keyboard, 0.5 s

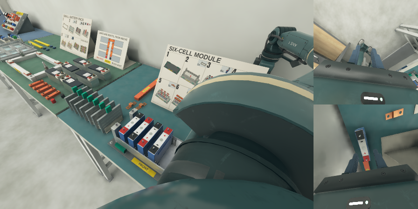R 461 366 549, 0 100 1, -57 1 -82, 45. L -435 321 -147, 0 100 0, 9 0 100, 33. Base. Head -55 42. Camera 500, 0 67 74, 100 0 0

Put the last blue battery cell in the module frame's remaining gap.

R> d5 f9 w1 k1
